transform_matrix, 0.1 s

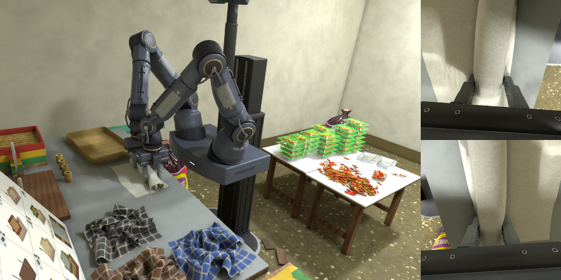R 387 -34 796, 0 0 -100, 100 -4 0, 31. L 393 93 796, 0 0 -100, -100 5 0, 46. Base. Camera 836 997 1390, -57 -72 -39, -80 59 7
right matrix: 0.041 0.999 -0.002 0.387 0.999 -0.041 0.004 -0.034 0.004 -0.002 -1.000 0.796; gripper: 0.031
left matrix: -0.048 -0.999 -0.002 0.393 -0.999 0.048 0.001 0.093 0.000 0.002 -1.000 0.796; gripper: 0.046
base: 0.000 0.000 0.000

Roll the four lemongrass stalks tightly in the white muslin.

right gripper: 0.030
